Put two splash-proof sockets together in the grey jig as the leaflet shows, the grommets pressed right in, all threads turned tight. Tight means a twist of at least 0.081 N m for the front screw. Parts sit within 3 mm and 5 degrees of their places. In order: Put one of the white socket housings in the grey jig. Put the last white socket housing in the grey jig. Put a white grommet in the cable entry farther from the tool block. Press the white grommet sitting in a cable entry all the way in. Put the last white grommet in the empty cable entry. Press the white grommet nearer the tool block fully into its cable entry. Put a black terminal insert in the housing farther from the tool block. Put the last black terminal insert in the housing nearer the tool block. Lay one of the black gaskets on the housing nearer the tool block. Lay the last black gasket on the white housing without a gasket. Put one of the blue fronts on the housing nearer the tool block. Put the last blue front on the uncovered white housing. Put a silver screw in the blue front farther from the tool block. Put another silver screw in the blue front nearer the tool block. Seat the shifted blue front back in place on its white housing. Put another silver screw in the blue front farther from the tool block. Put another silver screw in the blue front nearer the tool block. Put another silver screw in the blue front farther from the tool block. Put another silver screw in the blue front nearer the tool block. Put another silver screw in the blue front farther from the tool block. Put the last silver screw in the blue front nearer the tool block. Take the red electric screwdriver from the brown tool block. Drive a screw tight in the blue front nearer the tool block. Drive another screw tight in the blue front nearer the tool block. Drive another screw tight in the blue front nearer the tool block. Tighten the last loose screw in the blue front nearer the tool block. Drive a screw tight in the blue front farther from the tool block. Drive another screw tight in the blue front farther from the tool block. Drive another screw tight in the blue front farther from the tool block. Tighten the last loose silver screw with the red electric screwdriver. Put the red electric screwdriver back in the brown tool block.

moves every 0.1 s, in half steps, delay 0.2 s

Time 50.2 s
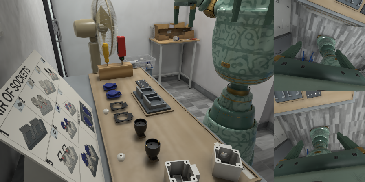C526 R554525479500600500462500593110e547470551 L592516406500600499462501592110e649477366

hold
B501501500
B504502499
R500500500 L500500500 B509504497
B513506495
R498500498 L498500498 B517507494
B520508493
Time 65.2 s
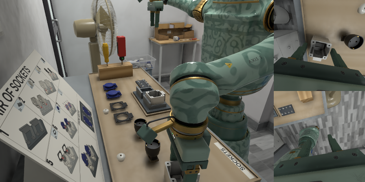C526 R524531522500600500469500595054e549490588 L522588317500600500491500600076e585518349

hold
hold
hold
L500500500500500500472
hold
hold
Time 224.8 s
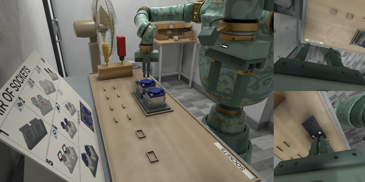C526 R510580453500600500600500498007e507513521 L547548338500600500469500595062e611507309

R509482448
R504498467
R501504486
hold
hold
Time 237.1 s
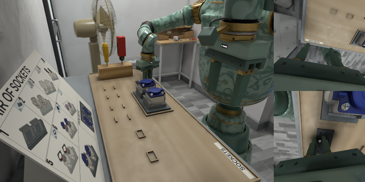C526 R511593459500600500420500440012e514534530 L547548338500600500469500595062e611506309

hold
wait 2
R500476502
R500450502
R501426496
R504414487
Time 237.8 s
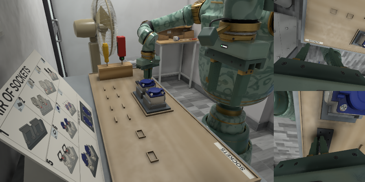C526 R511588459499600500420499440007e514532531 L547548338500600500469500595062e611506309

R506412466
R511424445
R512452421
R514482406500500498500
R515498402
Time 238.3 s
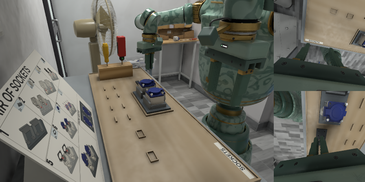C526 R513568448500600500420500440007e508522518 L547548338500600500469500595062e611506309

R514504408
R511510425
R508518444
R505528469
R502532489
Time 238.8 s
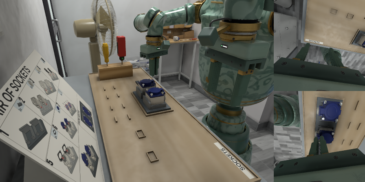C526 R516570426500600501420501440007e506523497 L547548338500600500469500595062e611506309

R500522500
hold
R500500500
hold
hold
R500502502
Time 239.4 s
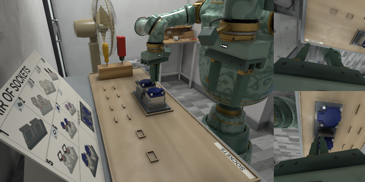C526 R516575424500600500420500440007e507526496 L547548338500600500469500595062e611506309

R500506502
R500508500
R500510500
R500510500
R500508502
hold
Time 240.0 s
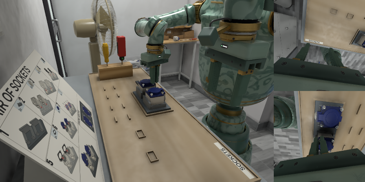C526 R516577424500600500420500440007e507527496 L547548338500600500469500595062e611507309

hold
R502500502500500500510
hold
hold
R500500500
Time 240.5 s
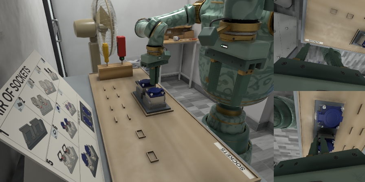C526 R516578425500600500420500440017e507528496 L547548338500600500469500595062e611506309

R500494500
R500476500
R502450500
R502424502
R501404504500498500500
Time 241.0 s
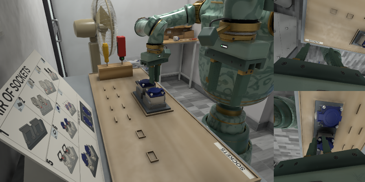C526 R516573425500600500420500440017e507525496 L547548338500600500469500595062e611507309

R497394507502496500500
R494388513502494500500e496430501
R490390524500488500500
R482402538500482500500
R468432561500470500500
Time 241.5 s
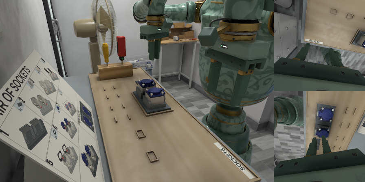C526 R514545427500600500423500436017e505507497 L547548338500600500469500595062e611507309

R454464583500460500540
R448486597500454500540
R447496599502452500535
R447498599502452500500
R447498599500452502500
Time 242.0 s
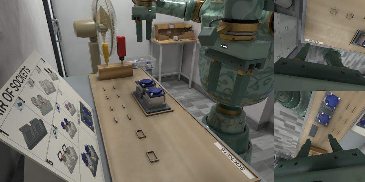C526 R503536449500600500451500413064e508498518 L547548338500600500469500595062e611507309

R447498599500452502500
R447500599502452500500
R445500599502452502500
R447498599500452502500
R447498599500452502500
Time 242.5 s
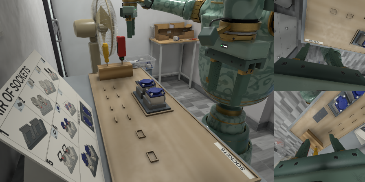C526 R488536475500600500493500400064e516495540 L547548338500600500469500595062e611507309

R448498595500454502500
R459500574502462502500
R473502552502474500500
R487500527502486500500
R496500509
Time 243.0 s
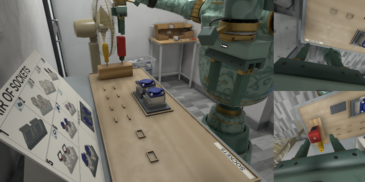C526 R477536496500600500529500404064e523494550 L547548338500600500469500595062e611507309

hold
hold
hold
R498522502498500502500
R498544502
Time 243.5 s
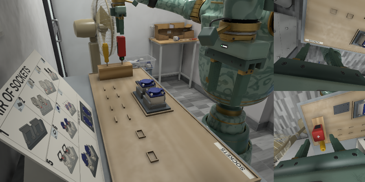C526 R476536497500600500531500405064e523494550 L547548338500600500469500595062e611507309

R499558504
R498562502
R500568502
R500568500
R500558500500500502500
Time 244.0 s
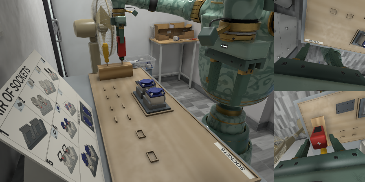C526 R476551498500600500531500405064e523501552 L547548338500600500469500595062e611507309

R500542502
R502522502
hold
hold
R500498500500500500460
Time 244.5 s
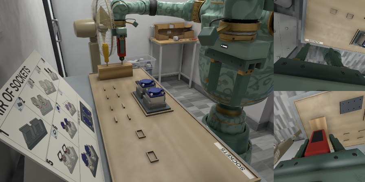C526 R476561498499600500531500405064e523506553 L547548338500600500469500595062e611507309

R500498500500500500460
R500498500500500500460
R500498502500500500490
R500492502500500500490
R502462502500500500490
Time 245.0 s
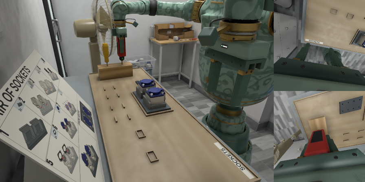C526 R476560498499600499531500405042e523506553 L547548338500600500469500595062e611507309

R502428502
R504410499
R507412495
R521434468
R536458439
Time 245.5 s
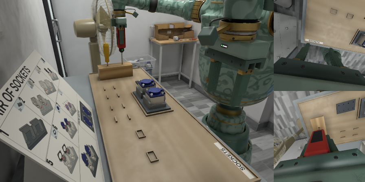C526 R476544498499600499531500405042e524499552 L547548338500600500469500595062e611507309

R548480416
R552492407
R554500407
R554500407
R554500407
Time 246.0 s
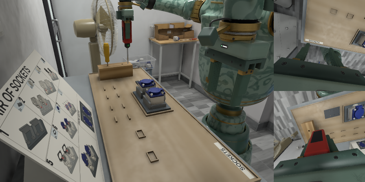C526 R488539477499600500531500405042e517496542 L547548338500600500469500595062e611507309

R554500407500500498500
R554500407
R554500407
R554500407
R551500412
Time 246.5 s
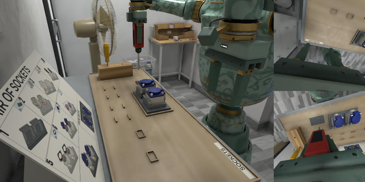C526 R501540452499600500531500405042e509496523 L547548338500600500469500595062e611507309

R540500430
R528498450
R516498475
R507498493500500500500
R502498500
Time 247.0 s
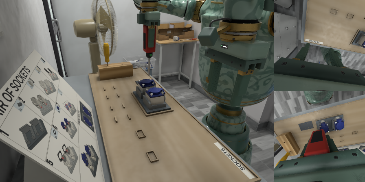C526 R510540436500600500531500405042e506496507 L547548338500600500469500595062e611507309

hold
R500498500
R500506500
R498512500
R498512502
R500508502
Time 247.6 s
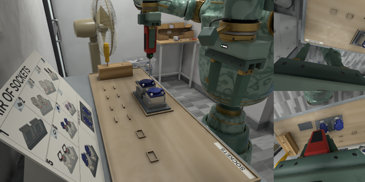C526 R510541436500600500531500405042e506497507 L547548338500600500469500595062e611507309

R502508502
R502510500
R502510500
R500514500500500500500
R500516500
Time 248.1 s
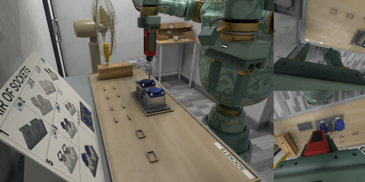C526 R510543436499600500531500405042e506498507 L547548338500600500469500595062e611507309

hold
R500518500
hold
R500518500
hold
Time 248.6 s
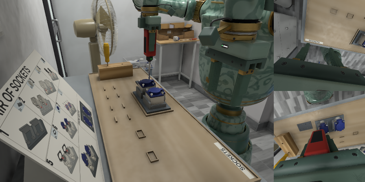C526 R510544436499600500531501405042e506498507 L547548338500600500469500595062e611507309

R500518500
R500518502
R500518502
hold
R498518500
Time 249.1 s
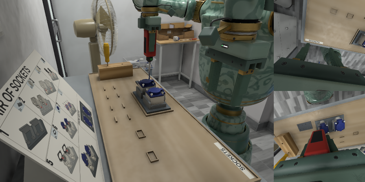C526 R510544436499600500531501405042e506498507 L547548338500600500469500595062e611507309

hold
hold
hold
hold
hold
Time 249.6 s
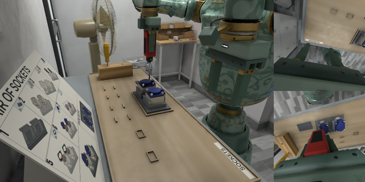C526 R510544436499600500531500405042e506498507 L547548338500600500469500595062e611507309

hold
hold
hold
hold
hold
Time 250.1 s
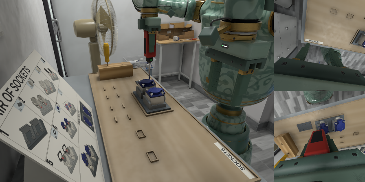C526 R510545436499600500531500405042e506499507 L547548338500600500469500595062e611507309

hold
hold
hold
hold
R500504500
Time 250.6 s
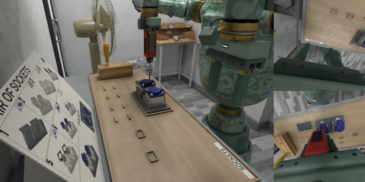C526 R510545436499600500533500406042e506499507 L547548338500600500469500595062e611507309

R502498500500504500500
R502496500500492500500
R502496500500478500500
R502494500500470500500
R502494500500470500500
R502492500500482500500
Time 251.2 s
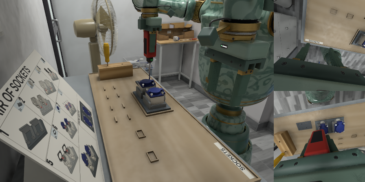C526 R510545436499600500543500410042e506497507 L547548338500600500469500595062e611507309

R502488500500496500500
R500484502500512500500
R500482502500524500500
R500488502500518500500
hold
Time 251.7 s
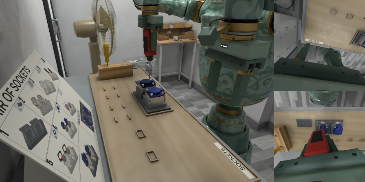C526 R511542436499600500547500412042e506496507 L547548338500600500469500595062e611507309

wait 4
R502498502
hold
hold
hold
R476494492500510500500
R452494484500518500500
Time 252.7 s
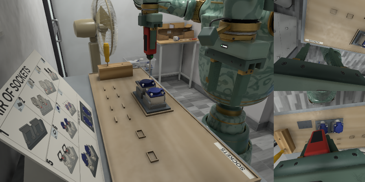C526 R511541436499600500543500410042e506496507 L547548338500600500469500595062e611507309

R448496483500518500500
R459502487498514502500
R479502494498508502500
R494504499
R500504500
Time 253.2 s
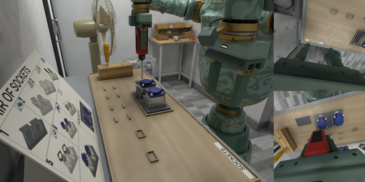C526 R500542433499600500531500405042e506495504 L547548338500600500469500595062e611507309

R502506500
R502508500
R502512502
R502514500
R502516500
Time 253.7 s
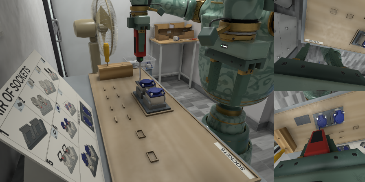C526 R500543433498600500530501405042e506496504 L547548338500600500469500595062e611507309

R500518500
R500518500
hold
R500518500
R500520500
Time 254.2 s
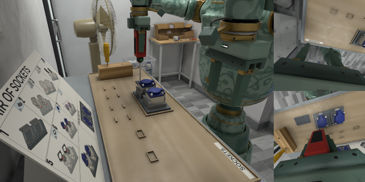C526 R500544433498600500530501405042e506496504 L547548338500600500469500595062e611507309

hold
hold
R500520500
hold
R500520500
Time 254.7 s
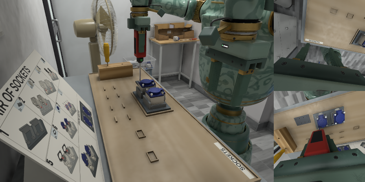C526 R500544433498600500531501405042e506497504 L547548338500600500469500595062e611507309

hold
hold
hold
hold
hold
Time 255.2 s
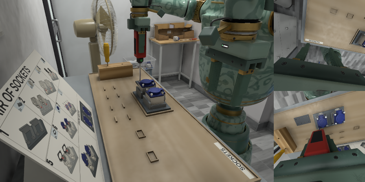C526 R500544433498600500530501405042e506497504 L547548338500600500469500595062e611507309

hold
hold
hold
hold
hold
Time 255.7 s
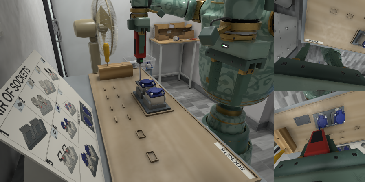C526 R500545433498600500530501405042e506497504 L547548338500600500469500595062e611507309

hold
hold
hold
hold
hold
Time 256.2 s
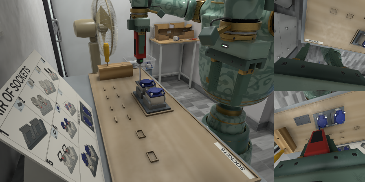C526 R500545433498600500531501405042e506497504 L547548338500600500469500595062e611507309

hold
R502514500
R502516500
hold
hold
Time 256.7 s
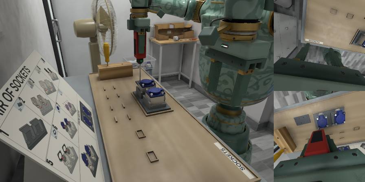C526 R500545433498600501533501406042e506497504 L547548338500600500469500595062e611507309

hold
R500506502
R498498502498502498500
R498496502498492498500
R500496502500478498500
R502496500500470500500
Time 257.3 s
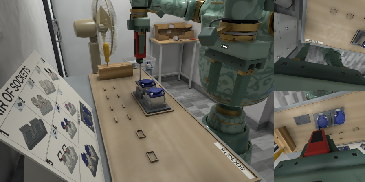C526 R500545433499600500535500406042e506497504 L547548338500600500469500595062e611507309

R502494500500470500500
R502490500500480500500
R502486502500496500500
R502484502500514500500
R500484502500524500500
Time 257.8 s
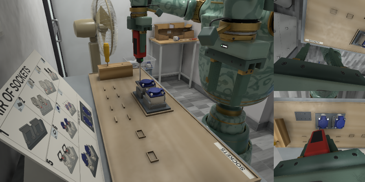C526 R500543433499600500552500415042e506495504 L547548338500600500469500595062e611507309

R500488500500518500500
hold
hold
hold
R510496476500508500500
R518494452500516500500
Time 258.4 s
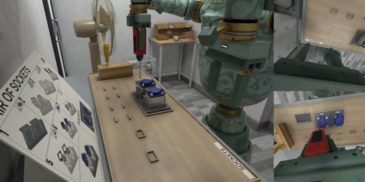C526 R500541433499600500542500409042e507494504 L547548338500600500469500595062e611507309

R521498445500518500500
R515502459500514500500
R509504480
R503504495
R502506500
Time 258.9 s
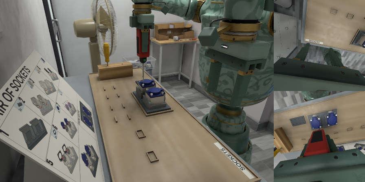C526 R503542422499600500531500405042e507495494 L547548338500600500469500595062e611507309

R500506500
R500508502
R500514502
R500518502
R500520500
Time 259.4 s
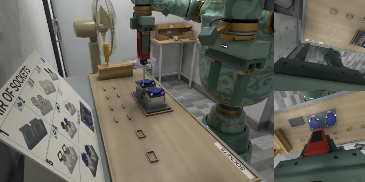C526 R503543422499600500531500405042e507496494 L547548338500600500469500595062e611507309

R498522500
R500522502
R501524504
hold
R504524501
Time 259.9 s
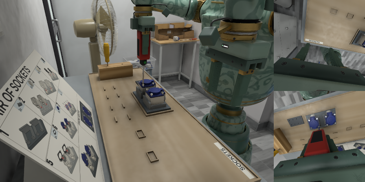C526 R503543422497600499531500405042e507495494 L547548338500600500469500595062e611507309

R502524500
hold
R501524504e496524501
Re496524501
R502524500
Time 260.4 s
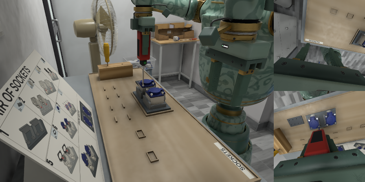C526 R503543422497600500531501405042e507496494 L547548338500600500469500595062e611507309

hold
hold
hold
hold
hold
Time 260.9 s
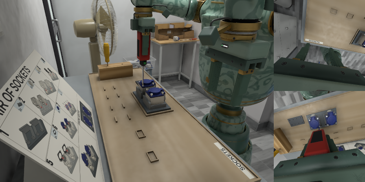C526 R503544422498600500531501405042e507497494 L547548338500600500469500595062e611507309

hold
hold
hold
hold
hold
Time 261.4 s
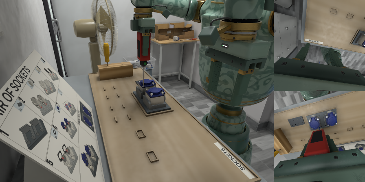C526 R503544422498600500531500405042e506498494 L547548338500600500469500595062e611507309

hold
hold
hold
hold
hold
